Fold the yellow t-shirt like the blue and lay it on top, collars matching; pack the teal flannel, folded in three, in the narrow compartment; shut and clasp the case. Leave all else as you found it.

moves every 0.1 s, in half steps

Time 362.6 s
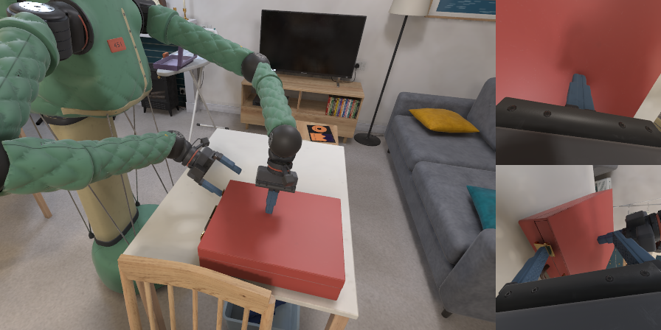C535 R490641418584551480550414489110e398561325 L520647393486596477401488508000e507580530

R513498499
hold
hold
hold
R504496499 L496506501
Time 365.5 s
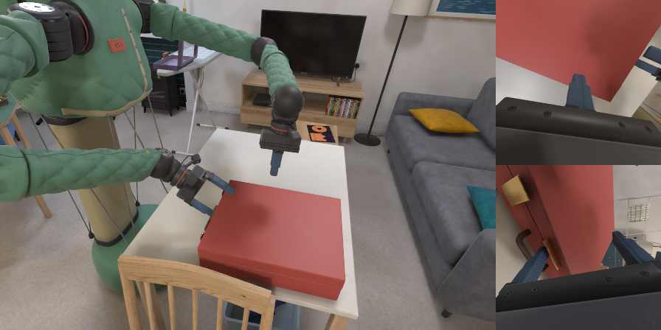C535 R487643396584550480549413489110e374555319 L523627413489597477401489499000e515568551

R499486503
R498488501
R498490501
R499490503
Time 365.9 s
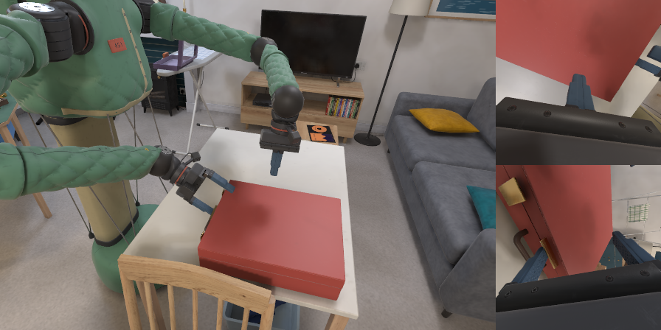C535 R487641396584550480549413489110e373555319 L523627413489597477401489499000e515568551

R499490503e509494501
hold
hold
hold
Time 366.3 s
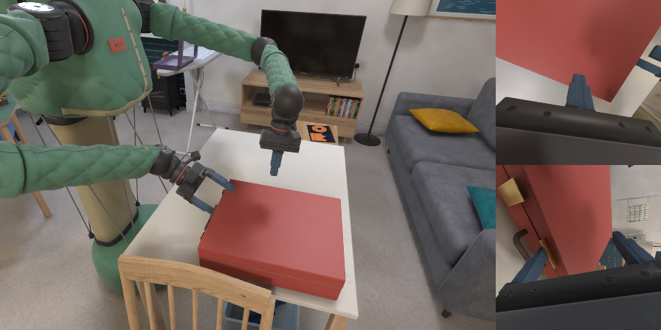C535 R487641396584550480549413489110e373554319 L523627413489597477401489499000e515568551

R499492503
R499490503
R499490503
R497490503
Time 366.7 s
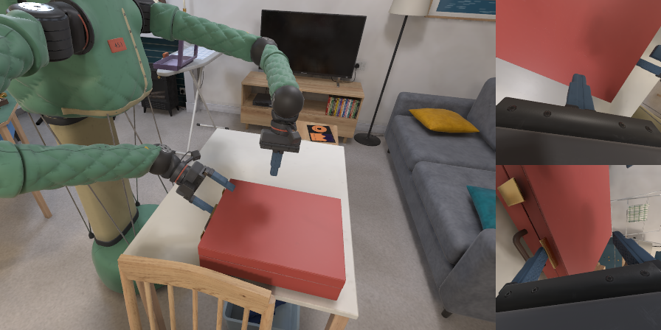C535 R487640396584550480549413489110e373553319 L523627413489597477401489499000e515568551

hold
R497494503500500500500
hold
hold
R499498503 L499490518500498500540
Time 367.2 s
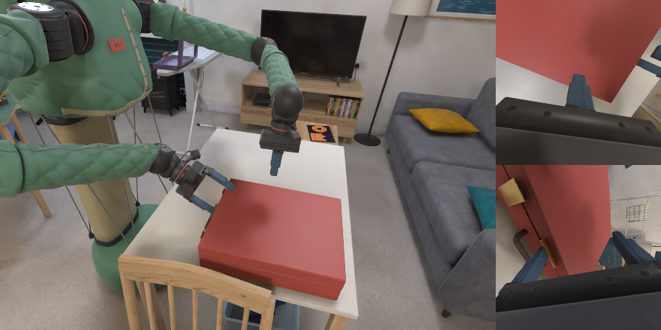C535 R487640396584550480549413489110e372553319 L523627413489597478401489498000e515568551

R499500503 L497484531502494499540
R499502503 L499480541502492499540
R499504503 L498480544500492500540
R499504503 L497478551500492500540
